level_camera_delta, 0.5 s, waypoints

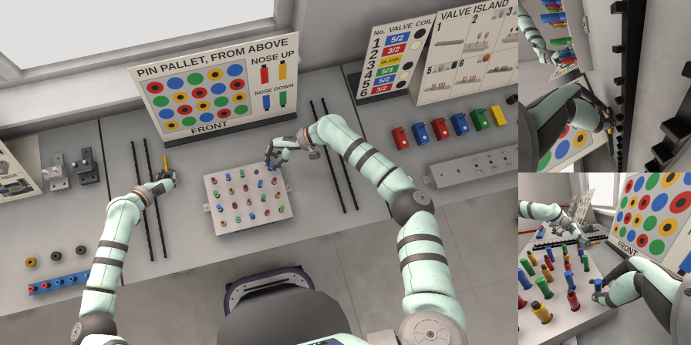R 39 1030 296, -36 71 -60, -86 0 52, 4, tips 13 27 105, 13 50 106, 6 37 57. L -277 1078 287, -14 64 75, -98 0 -19, 2, tips 12 -30 105, 13 -53 106, 5 -36 62. Base. Camera 1088, 0 97 26, 100 0 0

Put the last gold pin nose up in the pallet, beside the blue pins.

R505475505500500500510t500494500i499507500m500500502 L515480515500500500498t501497498i501504498m501500496 B500500500
